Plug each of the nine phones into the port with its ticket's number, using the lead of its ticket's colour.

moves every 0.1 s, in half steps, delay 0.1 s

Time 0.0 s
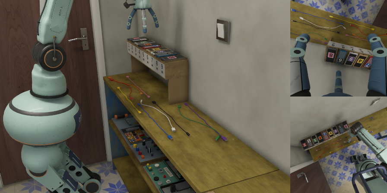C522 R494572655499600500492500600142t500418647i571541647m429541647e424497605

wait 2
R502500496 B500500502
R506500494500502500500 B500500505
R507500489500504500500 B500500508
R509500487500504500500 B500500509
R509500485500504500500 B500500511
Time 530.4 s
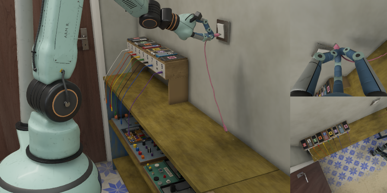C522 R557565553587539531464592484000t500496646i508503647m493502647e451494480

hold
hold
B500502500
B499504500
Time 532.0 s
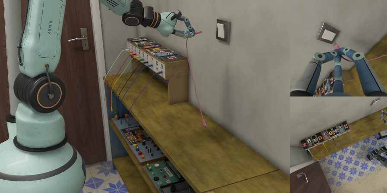C522 R539565573587539531464592485000t500496646i508503647m493502647e432494501

B489536500
B488537499
B488538499
B487539499
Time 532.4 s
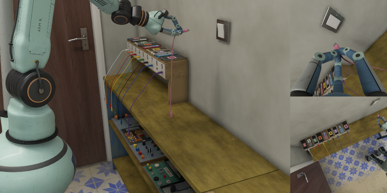C522 R528565585587539531464592485000t500496646i508503647m493502647e421494513

B488539500
B488539500
B487540500
B487540499
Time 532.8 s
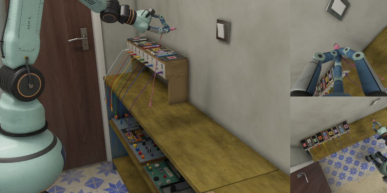C522 R516565598587539531464592485000t500496646i508503647m493502647e409494526

B488539499
B488538500
B488537500
B489536500
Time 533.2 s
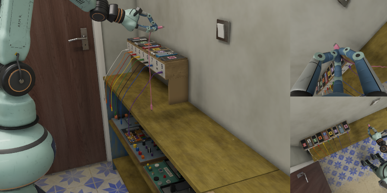C522 R504565611587539531464592485000t500496646i508503647m493502647e397494539

B489535500
B489533500
B490531499
B491529499
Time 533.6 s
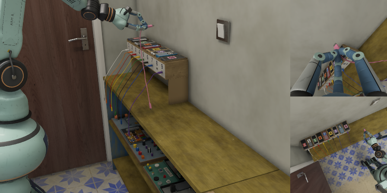C522 R493565622587539530464592485000t500496646i508503647m493502647e386494550

B492526500
B492524500
B493522500
B494519500
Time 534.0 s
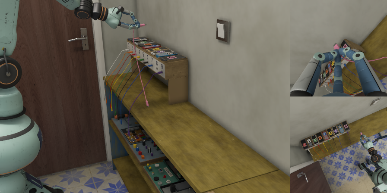C522 R486565631587539530464592485000t500496646i508503647m493502647e379494559

B495516500
B496514500
B497511500
B498507500
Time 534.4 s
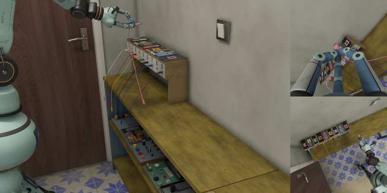C522 R481565636587539530464592485000t500496646i508503647m493502647e375494563

B498504500
hold
hold
hold
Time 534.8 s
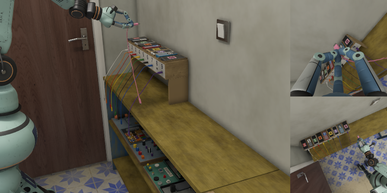C522 R479565637587539530464592485000t500496646i508503647m493502647e374494564

hold
hold
R492500505
R485500509498500500500
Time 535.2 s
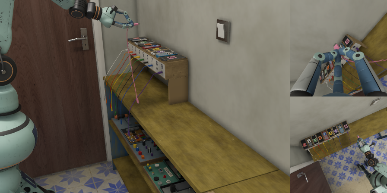C522 R479565637587539530464592485000t500496646i508503647m493502647e374494564

R475502514496500500500
R467502520494500502500
R456502527494498502500
R446504534492498503500
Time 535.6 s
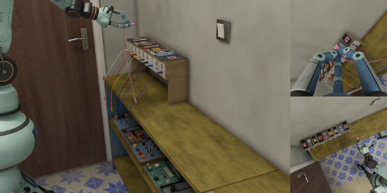C522 R473565641587540529464591482000t500496646i508503647m493502647e372494564

R438514536492500503500
R438524536492500503500
R442536534492498503500
R450546529492498503500
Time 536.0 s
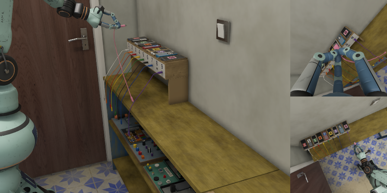C522 R460569648586543527462589476000t500496646i508503647m493502647e372494567

R457560523494500502500
R467572518496500502500
R481586511
R492592507498498502500
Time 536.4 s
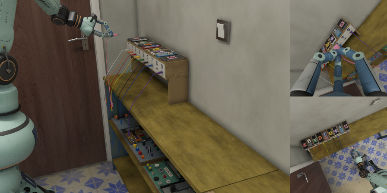C522 R452583653585546526461588472000t500496646i508503647m493502647e375497577

R504590506
R514586507
R525582510
R535572512
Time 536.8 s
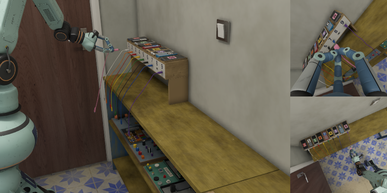C522 R453602654585546526461587471000t500496646i508503647m493502647e382504590

R545564515
R553558519
R560550524
R566546526
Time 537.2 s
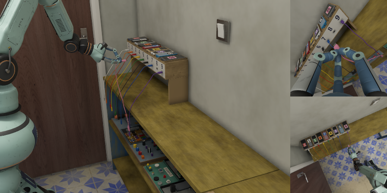C522 R464616658585547526461587471000t500496646i508503647m493502647e391514600

R568542526
R564536524
R560532522
R557528520
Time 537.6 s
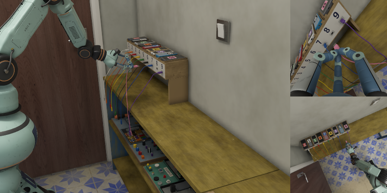C522 R478625663585547526460587472000t500496646i508503647m493502647e400524605

R551522521
R547518519
R539514515
R531508510
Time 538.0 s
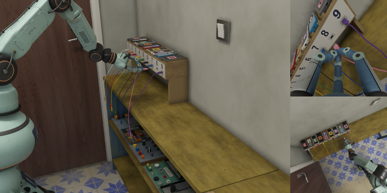C522 R489630667585547526460587472000t500496646i508503647m493502647e406532608

R523506509
R518502507
R512502505
R508502503500500498500
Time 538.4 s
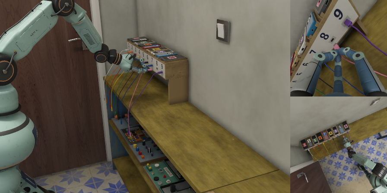C522 R494631669585547526461587472000t500496646i508503647m493502647e408534608

hold
hold
hold
hold
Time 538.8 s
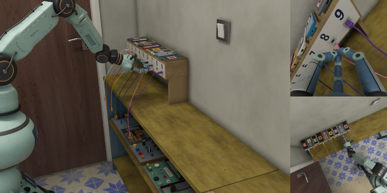C522 R494631669585546526461588472000t500496646i508503647m493502647e408535608

R502500500
R504498502
R506498502
R508498501
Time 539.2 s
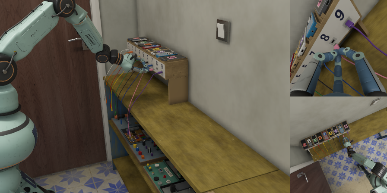C522 R495631670585546526461588472000t500496646i508503647m493502647e408535608

R510498501
R510496501
R508498501
R506500504
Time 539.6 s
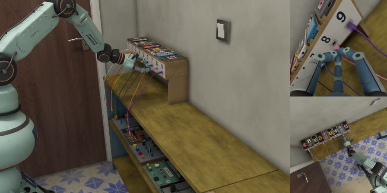C522 R497630670585546526461588471000t500496646i508503647m493502647e409535608

R506502504
R504502504
R504504504
R504502504
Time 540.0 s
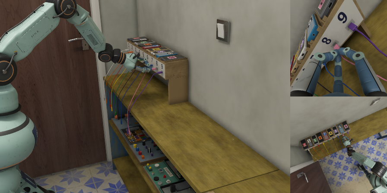C522 R498631671585546526461588472000t500496646i508503647m493502647e409537609

R504502502
R506500502
hold
hold
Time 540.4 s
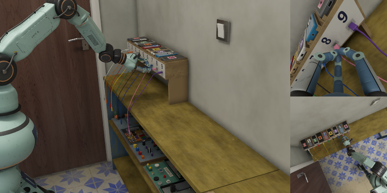C522 R499631671585546526461588472000t500496646i508503647m493502647e410537609

R500500500
hold
hold
hold
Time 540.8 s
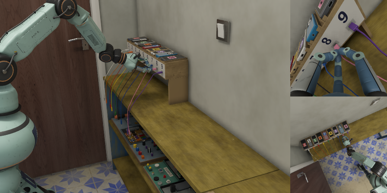C522 R499631671585546526461588472000t500496646i508503647m493502647e410537609

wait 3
R502500502
R506500502
R508500503502502500500
R510500505
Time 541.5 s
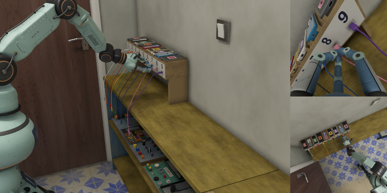C522 R499631671585546526461588472000t500497646i508503647m493502647e410537609

R512500505
R514500505
R514500505
R514500505
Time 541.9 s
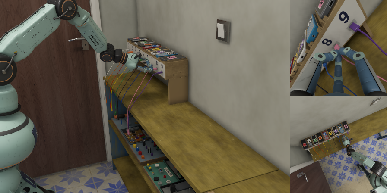C522 R500631672585546526461588472000t500497645i508504647m493503647e410538609

hold
R514502505
hold
hold
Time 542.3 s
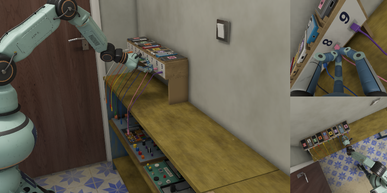C522 R501631672585546526461588472000t500498645i509504647m493503647e410538609

R506502502i490495495m508496495
R502502500t500498500i494498497m504498497
R500502500t500489501i502503499m496503499
Rt500484501i508506499m491507499
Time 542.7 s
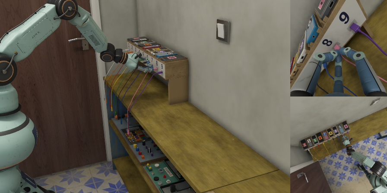C522 R501631672585546526461588473000t500494645i509504647m492503646e410538609

R498500500t500486501i509507500m490507500
R496496498
R488486497i503502500
R478474495i501500500m499501500
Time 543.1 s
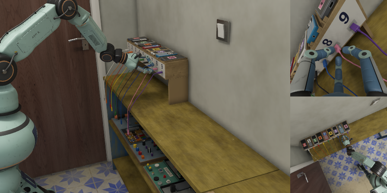C522 R499630671585546526461588473024t500480646i517510647m483510646e409537609

R465464492
R459462491
R471474492
hold
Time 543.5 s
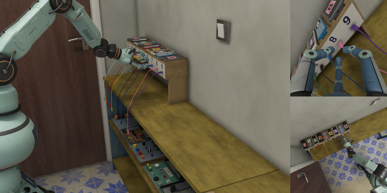C522 R492623670585546526461588473024t500480646i517510646m483510646e405529606

hold
hold
R492496497
R480490493
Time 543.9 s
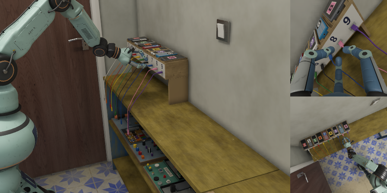C522 R492623669585546526461588473024t500480646i517510647m483510646e404528606

R465480488
R451474483
R433476480
R419482481
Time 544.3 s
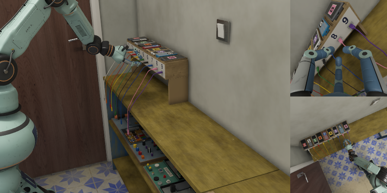C522 R481618666585545526461588473024t500480646i517510647m483510646e398521603

R411496488
R408512496
R406530506
R407544512
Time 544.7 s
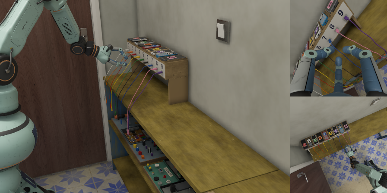C522 R461619665585545526461588473024t500480646i517510647m483510646e390517605

R409550516500502502500
R417548516502504502500
R433542514506506504500
R447536512511510507500
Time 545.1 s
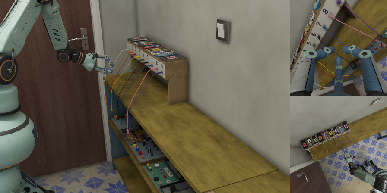C522 R443630668585546525460588476024t500480646i517510647m483510646e384522614

R465524510515516511500
R478516507517520513500
R490510507521522515500
R498508504523524517500
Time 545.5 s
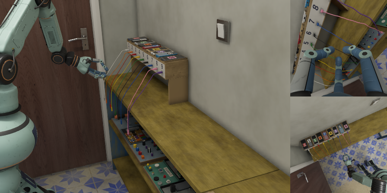C522 R438634670584551519450586494024t500480646i517510647m483510646e381525617

R500506504523524517500
R500506502523524515500
R500506504523526515500
R500506504523526515500
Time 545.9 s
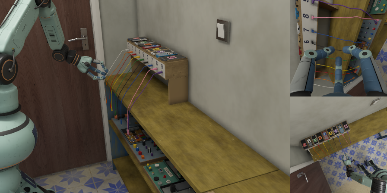C522 R438635670581557513442579519024t500480646i517510647m483510646e381525617

R500504504523526515500
R500506502523526515500
R502506504523526515500
R502506504523526515500
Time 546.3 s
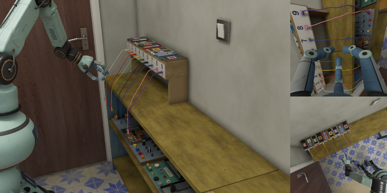C522 R438637671577564508440567543024t500480646i517510647m483510646e381525617

R500504504523526515500
R500504502523526515500
R500506502521526515500
R500506504521526515500
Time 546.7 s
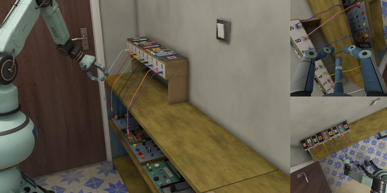C522 R438638671571570504445552565024t500480646i517510647m483510646e383524616

R500506504521526513500
R500504504521528513500
R500506502521528513500
R502506502523528513500
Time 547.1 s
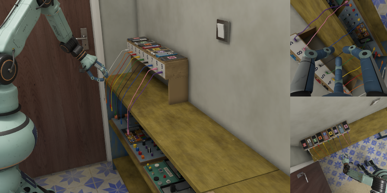C522 R437639672565576502456535583024t500480646i517510647m483510646e384525616

R502506502523528513500
R500504502521526513500
R500504502519526513500
R500506504519528513500
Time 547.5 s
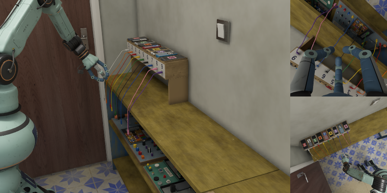C522 R437641673558582502473517595024t500480646i517510647m483510646e385524615

R502506504521530513500
R500506502521530515500
R500506502519528515500
R502506502519528513500
